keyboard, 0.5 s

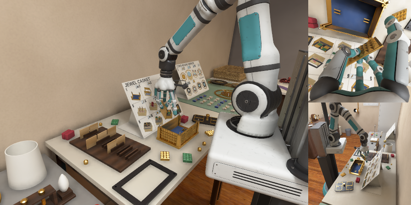R 64 350 898, -1 100 0, -98 -1 -22, 5, tips 0 -10 146, 89 -30 145, 6 9 146, -7 9 146, -89 -29 145. Base. Camera 518, 2 35 94, 100 -5 0

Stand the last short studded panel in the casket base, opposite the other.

> d113 f3 w57 q31 x5
